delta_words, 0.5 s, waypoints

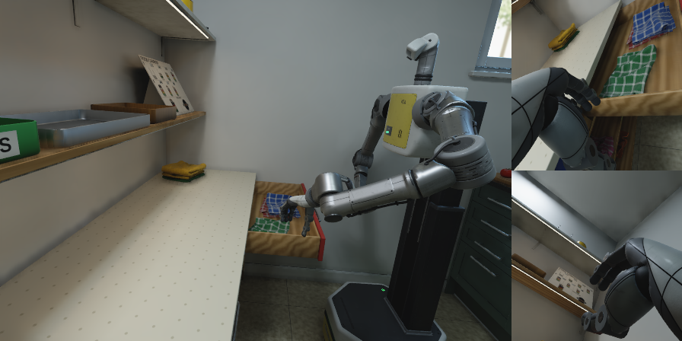R 417 432 1389, -100 7 4, -7 -100 0, 42, tips 14 22 134, 25 80 135, 7 79 135, -11 80 132. L 177 442 926, -8 99 11, 53 14 -84, 78, tips 11 -4 134, 25 -98 135, 7 -98 135, -11 -99 131. Base. Camera 1313, 2 26 97, 100 -7 0

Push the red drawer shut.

R down 7 tipaway 0 close 1t500501500i500499500r500500500 L down 7 open 1t500500500i500500500m500500500r500500500
